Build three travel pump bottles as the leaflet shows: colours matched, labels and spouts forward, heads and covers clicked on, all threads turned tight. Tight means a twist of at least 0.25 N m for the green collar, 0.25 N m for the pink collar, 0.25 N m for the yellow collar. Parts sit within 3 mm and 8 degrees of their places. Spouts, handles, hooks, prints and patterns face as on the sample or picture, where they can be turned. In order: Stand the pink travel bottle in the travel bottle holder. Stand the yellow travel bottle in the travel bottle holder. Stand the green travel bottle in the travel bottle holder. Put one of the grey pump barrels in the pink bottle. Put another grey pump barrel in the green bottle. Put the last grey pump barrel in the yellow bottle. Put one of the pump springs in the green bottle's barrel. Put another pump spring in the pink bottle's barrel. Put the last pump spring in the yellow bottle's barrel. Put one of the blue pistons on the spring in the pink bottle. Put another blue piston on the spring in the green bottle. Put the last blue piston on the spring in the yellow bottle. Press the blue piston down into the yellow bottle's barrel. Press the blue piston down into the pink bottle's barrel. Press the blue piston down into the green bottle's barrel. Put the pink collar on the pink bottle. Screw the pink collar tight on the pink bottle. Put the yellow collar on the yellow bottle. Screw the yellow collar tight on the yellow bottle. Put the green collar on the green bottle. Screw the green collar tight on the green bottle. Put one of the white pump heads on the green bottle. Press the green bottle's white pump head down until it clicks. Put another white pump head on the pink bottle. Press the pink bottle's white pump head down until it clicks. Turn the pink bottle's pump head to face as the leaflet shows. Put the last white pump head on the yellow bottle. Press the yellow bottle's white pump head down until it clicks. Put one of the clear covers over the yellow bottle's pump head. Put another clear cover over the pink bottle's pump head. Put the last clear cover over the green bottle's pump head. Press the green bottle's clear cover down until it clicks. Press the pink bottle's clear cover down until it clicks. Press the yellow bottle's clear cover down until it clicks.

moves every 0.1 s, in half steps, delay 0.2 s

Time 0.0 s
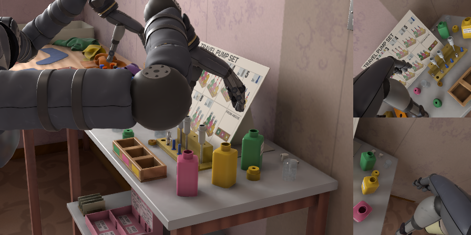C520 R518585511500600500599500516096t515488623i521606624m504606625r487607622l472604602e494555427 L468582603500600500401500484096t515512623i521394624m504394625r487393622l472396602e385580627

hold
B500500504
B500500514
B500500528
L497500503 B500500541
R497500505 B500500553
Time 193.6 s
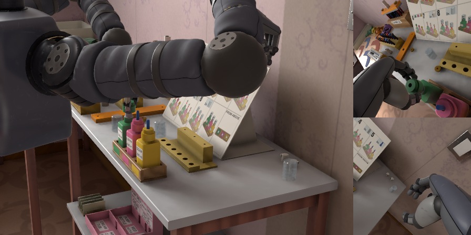C520 R540566523500600500578500562037t515521625i524573625m506573625r490540566l479539560e520543430 L468610584495600503489503401028t515475624i524432625m506431625r490457556l478458551e429534620

L500512500
hold
hold
hold
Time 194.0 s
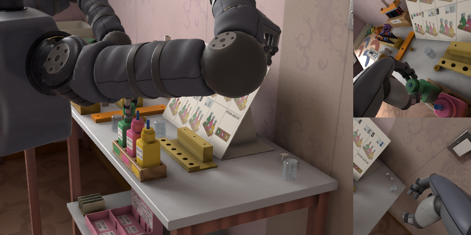C520 R540566523500600500578500562037t515521625i524573625m506573625r490540566l479539560e520543430 L468612584495600503489503401028t516475624i524432625m506431625r490457556l478458551e429535620

L498506500499500496500
L495514503497500495500
L495520503497500495500
L497518503497500495500
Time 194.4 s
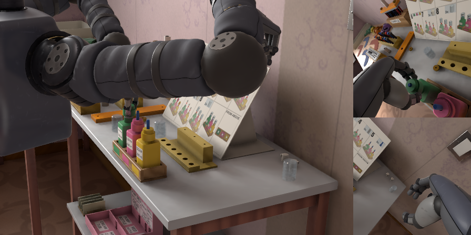C520 R540566522500600500578500562037t515521625i524573625m506573625r490540566l479539560e520543430 L468613584497600503489502401028t516475624i524432625m506431625r490457556l478458551e429536620

L498512500
Lt500483496i499507498
Lt500481495i499508498m500509497
Lt501479494i499509498m500510497
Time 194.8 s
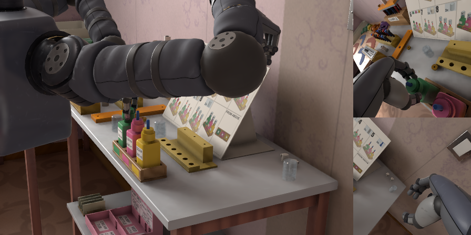C520 R540566522500600500578500562037t515521625i524573625m506573625r490540566l479539560e520543430 L467615584500600501489501401028t516475624i524432625m506432625r490457556l478458551e428538622

Lt501478494m500511497
L500500500
L500496500
L496496501496500493500
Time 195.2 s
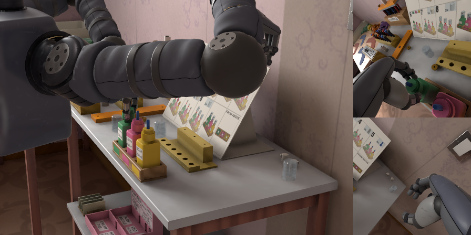C520 R540566522500600500578500562037t515521625i524573625m506573625r490540566l479539560e520543430 L467615584500600501489501401028t515475624i524432625m507432625r490457556l478458551e428538622

L494498501492500485500
L494500501495500489500t502485496i499506498m499509497
L496502501
L500506500
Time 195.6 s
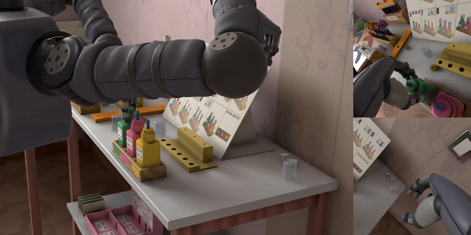C520 R541566523500600500578500562037t515521625i524573625m506573625r490540566l479539560e520543430 L467615584506600498489498401028t514475624i524432625m507431625r490457556l478458551e425538624

L502508500500500502500
L504506499504500507500
L504504499505500513500e520494483
L502502500505500511500t501483496i499507499
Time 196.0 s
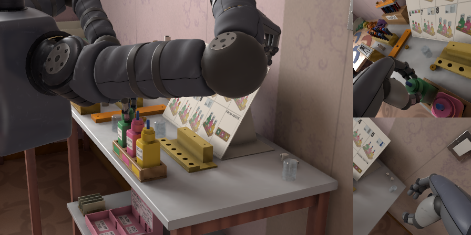C520 R541566522500600500578500562037t515521625i524573625m506573625r490540566l479539560e520543430 L467616584505600498488499401028t515475624i524432625m506431625r490457556l478458551e425538624

L502502500t501481495i499508498m500510497
L500502500t501479494i499509498m500511496
Lt502478494
Lt501483496i499507498m500509497
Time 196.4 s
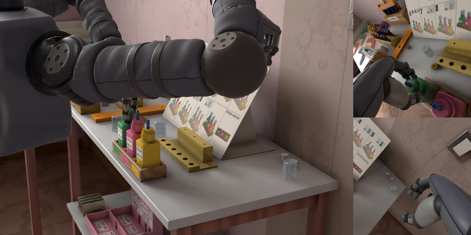C520 R541566522500600500578500562037t515521625i524573625m506573625r490540566l479539560e520543430 L467616584499600501489501401028t515475624i524432625m506431625r490457556l478458551e428537622

Lt500494499i500502499m500503499
Lt500501500i500499500m500499500
Lt500502500i500498500m500498500
Lt500503500i500497500m500497500
Lt500503500i500497500m500497500
Li500498500m500498500
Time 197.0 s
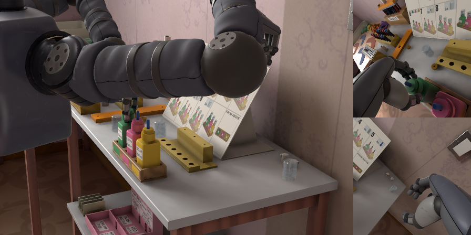C520 R540566523500600500578500562037t515521625i524573625m506573625r490540566l479539560e520543430 L467616584499600501489501401032t515477625i524430625m506429625r490457556l478458551e428538622

Lr500502504l500501503
Lr500501503
Li500499500r500502506l501502506
L498498500498500499500r500500504l500501503
Lr500500504l500500503
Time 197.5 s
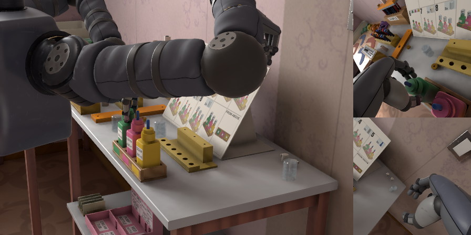C520 R540566523500600500578500562037t515521625i524573625m506573625r490540566l479539560e520543430 L467616584499600501489501401037t515479625i524428625m506427625r490458559l478459554e428538622

Lr500500502l500500502
Lr500500502
hold
Lr500501501l501500501
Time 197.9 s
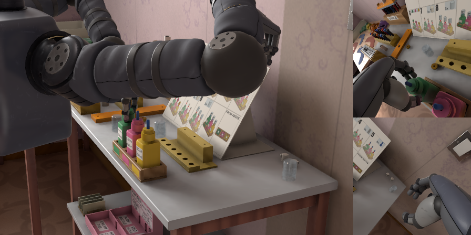C520 R540566523500600500578500562037t515521625i524573625m506573625r490540566l479539560e520543430 L467616584500600500489500401038t515480625i524427625m506427625r490459564l478460558e428538622

Lr500501501
Lr500501501
L500500500l500501501
L500500500502500500500
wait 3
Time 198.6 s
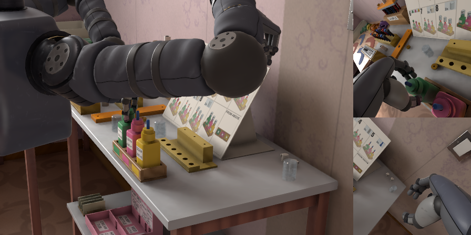C520 R540566523500600500578500562037t515521625i524573625m506573625r490540566l479539560e520543430 L467616584500600501489501401038t515480625i524427625m506427625r490460566l479461560e428538622

L500500500
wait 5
L500498498498500500500
hold
L498500500
hold
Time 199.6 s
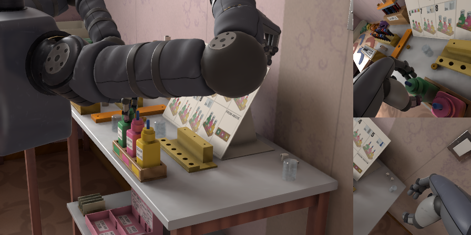C520 R540566523500600500578500562037t515521625i524573625m506573625r490540566l479539560e520543430 L467616584500600500489500401038t515480625i524427625m506427625r490460566l478461560e428538622

hold
hold
hold
hold
hold
L500500502
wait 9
L500498498
hold
hold
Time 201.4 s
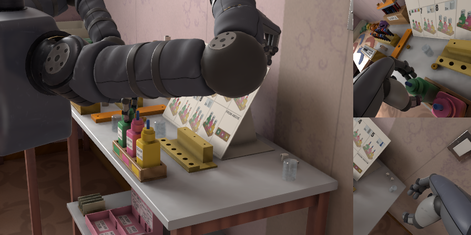C520 R540566523500600500578500562037t515521625i524573625m506573625r490540566l479539560e520543430 L467616584500600500489500401038t515480625i524427625m506427625r490460566l478461560e428538622

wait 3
L500502500
L500502500501500498500
hold
L498500500500500500500
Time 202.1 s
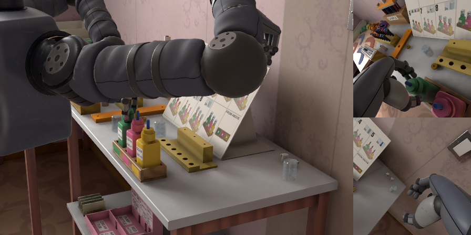C520 R540566523500600500578500562037t515521625i524573625m506573625r490540566l479539560e520543430 L467616584500600500489500401038t515480625i524427625m506427625r490460566l478461560e428538622

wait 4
L500500502
L500498502
hold
hold
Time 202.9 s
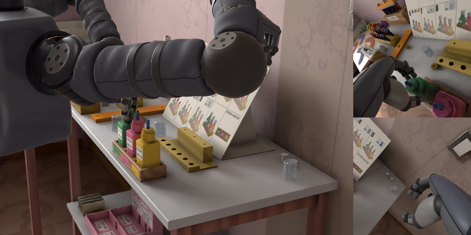C520 R540566523500600500578500562037t515521625i524573625m506573625r490540566l479539560e520543430 L467616584500600500489500401038t515480625i524427625m506427625r490460566l478461560e428538622

L500500500
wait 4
L500500500499500502500
L500502498
hold
hold
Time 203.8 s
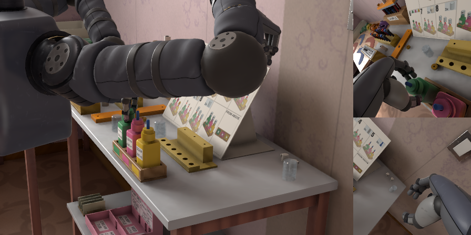C520 R540566523500600500578500562037t515521625i524573625m506573625r490540566l479539560e520543430 L467616584500600500489500401038t515480625i524427625m506427625r490460566l478461560e428538622

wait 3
L500498500
L500498502502500500500
L499498502
hold
hold
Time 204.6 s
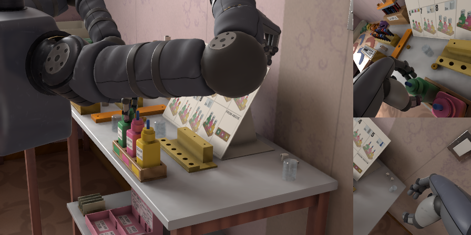C520 R540566523500600500578500562037t515521625i524573625m506573625r490540566l479539560e520543430 L467616584500600500489500401038t515480625i524427625m506427625r490460566l478461560e428538622

hold
hold
hold
L500500498500500498500
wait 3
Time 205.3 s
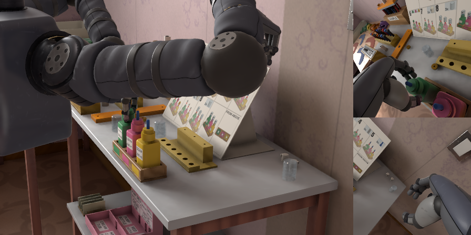C520 R540566523500600500578500562037t515521625i524573625m506573625r490540566l479539560e520543430 L467616584500600500488500401038t515480625i524427625m506427625r490460566l478461560e428538622

hold
hold
L500502500
L500502500498500500500
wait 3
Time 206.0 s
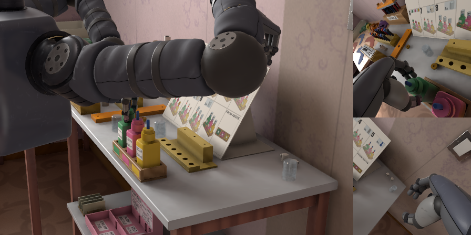C520 R540566523500600500578500562037t515521625i524573625m506573625r490540566l479539560e520543430 L467616584500600499489499401038t515480625i524427625m506427625r490460566l478461560e428538622

hold
L500498500
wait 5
L500500502502500501500
hold
hold
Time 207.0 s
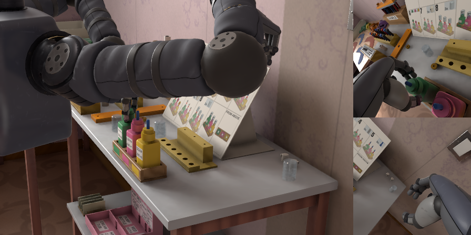C520 R540566523500600500578500562037t515521625i524573625m506573625r490540566l479539560e520543430 L467616584500600499489499401038t515480625i524427625m506427625r490460566l478461560e427538622

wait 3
L500500498
hold
L498500499500500498500
hold
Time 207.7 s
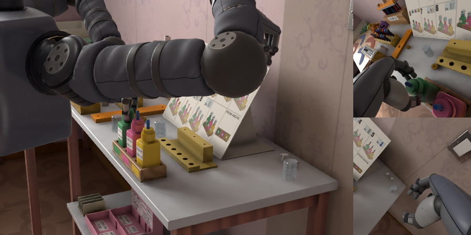C520 R540566523500600500578500562037t515521625i524573625m506573625r490540566l479539560e520543430 L467616584500600500489500401038t515480625i524427625m506427625r490460566l478461560e428538622

hold
hold
hold
hold
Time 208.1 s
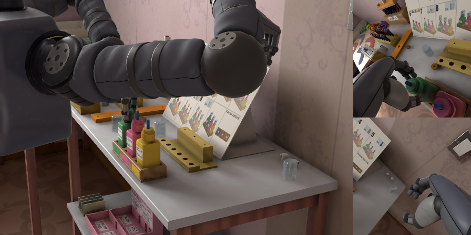C520 R540566523500600500578500562037t515521625i524573625m506573625r490540566l479539560e520543430 L467616584500600500489500401038t515480625i524427625m506427625r490460566l478461560e428538622

hold
L500500502
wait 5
L500500500499500502500
hold
L500498498
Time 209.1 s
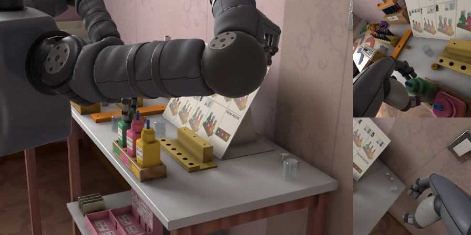C520 R540566523500600500578500562037t515521625i524573625m506573625r490540566l479539560e520543430 L467616584500600500489500401038t515480625i524427625m506427625r490460566l478461560e428538622

hold
L500500500
hold
hold
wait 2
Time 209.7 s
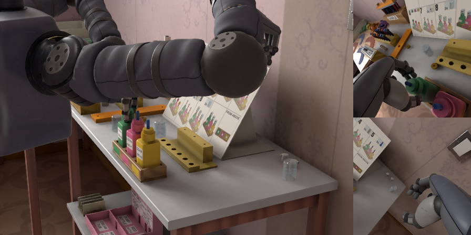C520 R540566523500600500578500562037t515521625i524573625m506573625r490540566l479539560e520543430 L467616584499600500489499401038t515480625i524427625m506427625r490460566l478461560e428538622

hold
hold
L498500500501500498500
hold
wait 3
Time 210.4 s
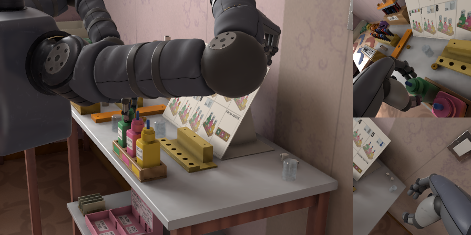C520 R540566523500600500578500562037t515521625i524573625m506573625r490540566l479539560e520543430 L467616584500600500489500401038t515480625i524427625m506427625r490460566l478461560e428538622

hold
hold
L502498500500500502500
hold
L500500500
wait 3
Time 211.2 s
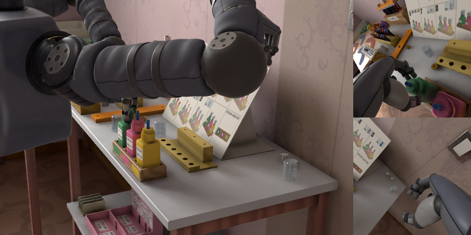C520 R541566523500600500578500562037t515521625i524573625m506573625r490540566l479539560e520543430 L467616584499600500489500401038t515480625i524427625m506427625r490460566l478461560e428538622

hold
hold
L498500500498500499500
hold
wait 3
